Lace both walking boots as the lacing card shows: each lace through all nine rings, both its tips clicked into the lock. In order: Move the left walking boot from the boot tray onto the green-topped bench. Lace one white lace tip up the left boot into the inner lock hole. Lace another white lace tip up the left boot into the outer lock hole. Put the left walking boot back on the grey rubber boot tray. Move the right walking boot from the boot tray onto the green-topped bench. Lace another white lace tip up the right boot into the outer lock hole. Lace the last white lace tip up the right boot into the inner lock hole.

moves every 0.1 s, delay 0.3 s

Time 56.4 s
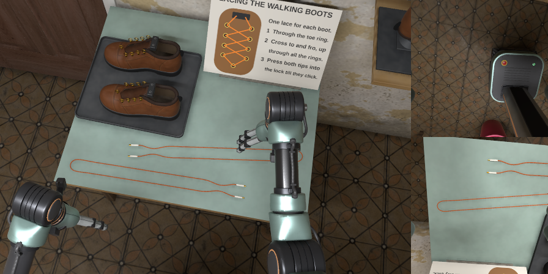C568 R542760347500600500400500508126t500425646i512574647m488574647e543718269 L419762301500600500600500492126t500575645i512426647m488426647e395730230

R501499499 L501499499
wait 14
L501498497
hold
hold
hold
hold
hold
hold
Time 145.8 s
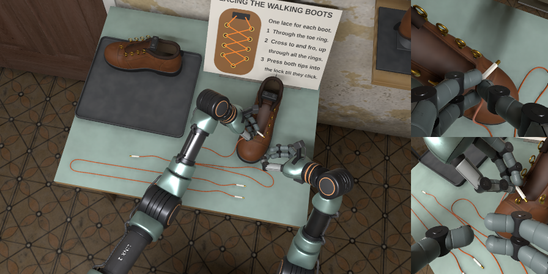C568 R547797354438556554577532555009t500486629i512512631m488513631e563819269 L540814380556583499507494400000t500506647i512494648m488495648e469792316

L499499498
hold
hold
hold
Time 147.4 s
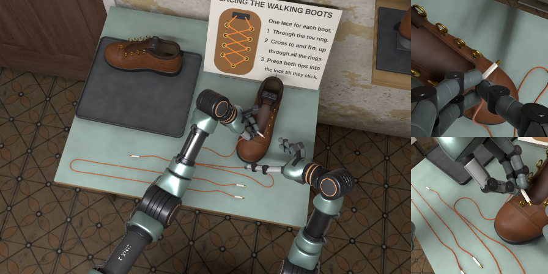C568 R547797354437555554576531558126t500425646i512574647m488574647e563820269 L540814380556583499507494400000t500506647i512494648m488495648e469792316

Rt500507500i500489500m500489500
Rt500505500i500489500m500489500
Rt500505500i500489500m500489500
Rt500506500i500489500m500489500
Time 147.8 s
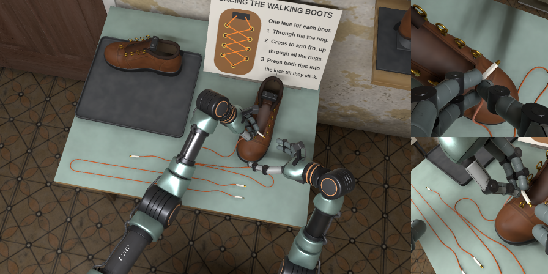C568 R547796354437555554576531558103t500439646i512559647m488559647e563819269 L540814380556583499507494400000t500506647i512494648m488495648e469792316

Rt500507500i500489500m500489500
Rt500508500i500489500m500489500 B504497500
Rt500509500i500489500m500488500 B514489499
Rt500509500i500488500m500488500 B525481499
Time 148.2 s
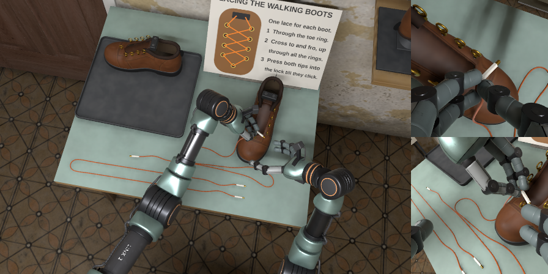C568 R547796354437555554576531558082t500446646i512546647m488546647e563819269 L540814380556583499507494400000t500506647i512494648m488495648e469792316

Rt500509499i500488499m500488499 B528478499
Rt500509499i500487499m500487499 B522483499
Rt500511500i500487500m500487500
Rt500512500i500488500m500488500
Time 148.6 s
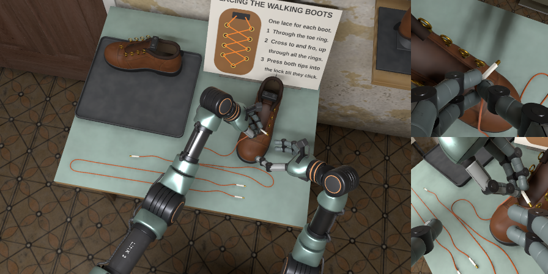C568 R554796358437555554576530557058t500457646i512532647m488532647e572819274 L547813384556583499507494400000t500506647i512494648m488495648e478791321

Rt500512500i500489500m500490500
Rt500512500i500495500m500495500 L498498498500500499500
R503502502t500512500i500496500m500496500 L502501501
Rt500512500
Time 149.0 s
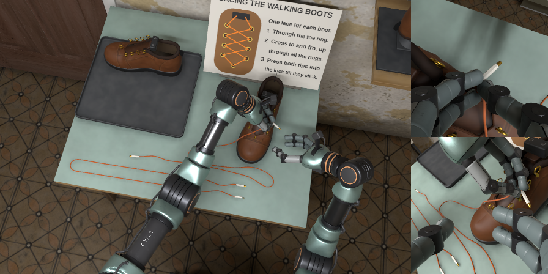C568 R559795360437555554576530558031t500470646i512518647m488517647e575819276 L552813386556583499506494400000t500506647i512495647m488495648e481792323

Rt500502499i500496499m500496499
Rt500500499i500499500m500499500
Rt500502500i500499500m500499500
Rt500507499i500497499m500497499
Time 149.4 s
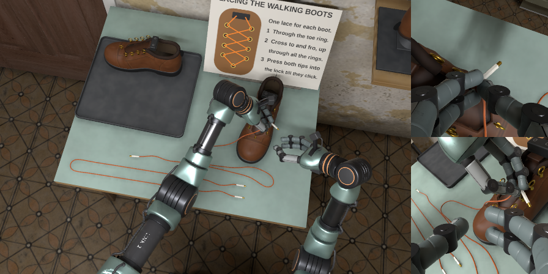C568 R559796360437555554576531557012t500484646i512513647m488512647e575819276 L553814387556583498506494400000t500506647i512495647m488495648e481792323

Rt500509498i500495498m500495498
Rt500499500i500501500m500501500
Rt500498501m500503501
hold
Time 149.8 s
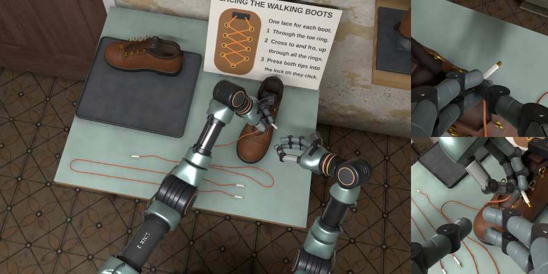C568 R559796360437555554576531557006t500487645i512510646m488510646e575819276 L552813387556583498506494400000t500506647i512496647m488495648e481792323

hold
hold
hold
hold
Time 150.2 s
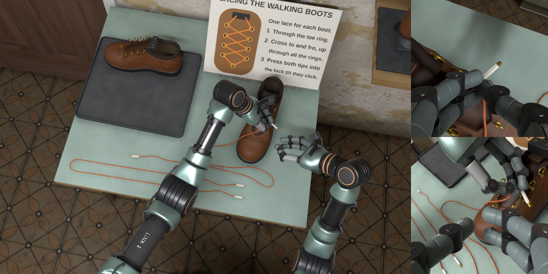C568 R559796360437555554576531557008t500486645i512511646m488511646e575819276 L552813387556582498506494400000t500506647i512496647m488495648e481792323

R500503502 L496498498499497502500
R501509506501501500500 L493496496497493505500
R502518511501503501500 L488494494494487510500
R502524515501504502500 L484493493492482514500
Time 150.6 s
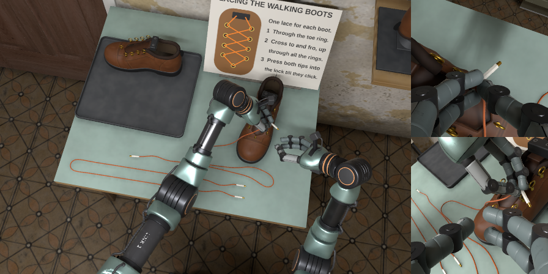C568 R559796360437555554576530557008t500486645i512512646m488512646e575819276 L552813387556583499507494400000t500506647i512496647m488495648e481792323

R503530517501504501500 L481493493490479516500
R504531517502504500500 L482494493490480516500
R504533516502504500500 L485498494493482513500
R503531514501504500500 L490504496496487509500
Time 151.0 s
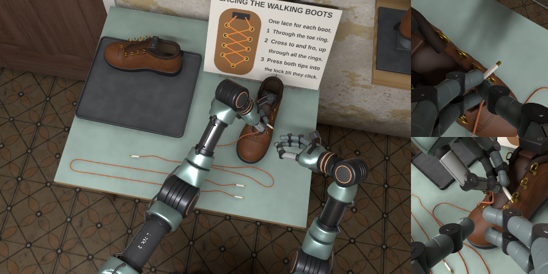C568 R560804366438554557577531555008t500486645i512512646m488512646e573822274 L547812385543590501528488405000t500506647i512496647m488495648e483789322

R503527511501503500500 L496509498499492505500
R502520508501503500500 L501510500
R501511504 L503508499
L502504498501500499500
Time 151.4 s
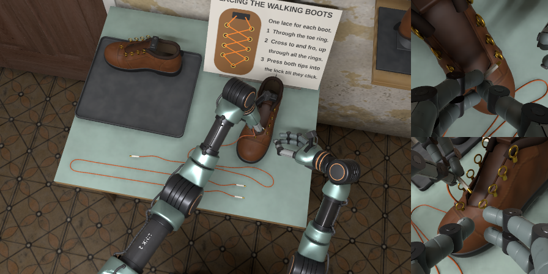C568 R562818373441553561580530551008t500486645i512512646m488512646e571826272 L541812384526596501551487415000t500506647i512496647m488495648e485786321

L500501498
R499499499
hold
hold
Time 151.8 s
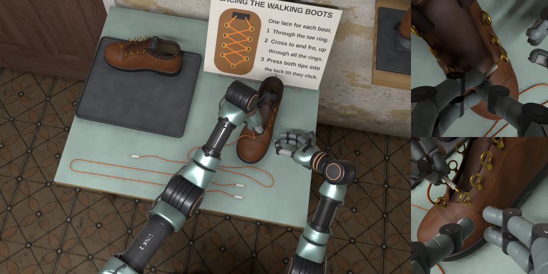C568 R563822374442552563581530550008t500486645i512512646m488512646e571827271 L542815384526596503553488416000t500506647i512496647m488495648e485787321

L499499499
hold
hold
hold
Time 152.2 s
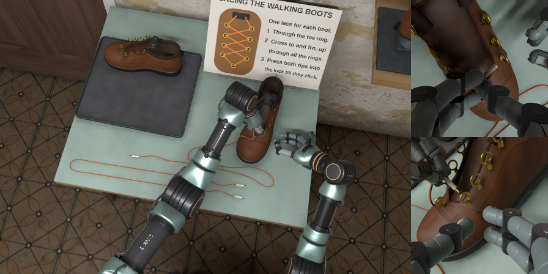C568 R563822374442552563581530550008t500486645i512512646m488512646e571827271 L542816384527596503552488416000t500506647i512496647m488495648e485788321

hold
hold
hold
hold
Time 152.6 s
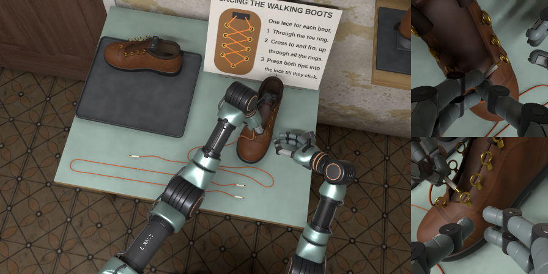C568 R563822374442552563581530550008t500486645i512512646m488512646e571827271 L542816384527596503552488416000t500506647i512496647m488495648e485788321

hold
hold
hold
hold
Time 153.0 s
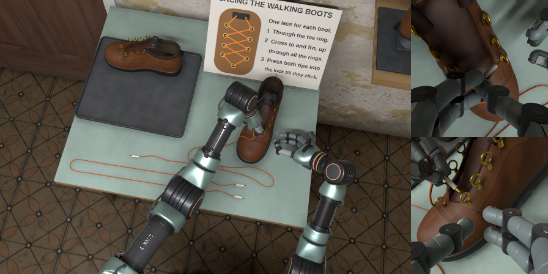C568 R563822374442552563581530550008t500486645i512512646m488512646e571827271 L542816384527596503552488416000t500506647i512496647m488495648e485788321

hold
hold
hold
hold
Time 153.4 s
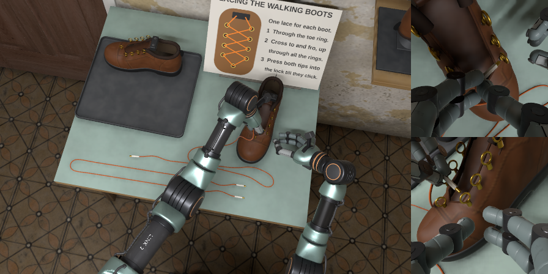C568 R563822374442552563581530550008t500486645i512512646m488512646e571827271 L542816384527596503552488416000t500506647i512496647m488495648e485788321

hold
hold
hold
hold
